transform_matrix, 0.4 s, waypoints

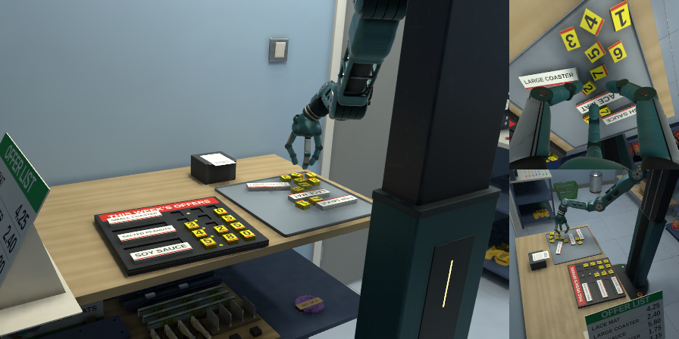R 550 -222 880, 0 1 -100, -87 -49 0, 42, tips 0 -29 153, 25 15 152, -25 15 153. Base. Camera -674 781 1377, 79 -52 -32, -54 -84 5
matrix: 0.489 -0.872 -0.005 0.550 -0.872 -0.489 0.006 -0.222 -0.008 0.001 -1.000 0.880; gripper: 0.042; thumb: 0.000 -0.029 0.153; index: 0.025 0.015 0.152; middle: -0.025 0.015 0.153
base: 0.000 0.000 0.000

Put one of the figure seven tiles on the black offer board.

matrix: 0.428 -0.904 -0.003 0.553 -0.904 -0.428 0.000 -0.237 -0.001 0.003 -1.000 0.882; gripper: 0.041; middle: -0.026 0.014 0.153
base: 0.000 0.000 0.001
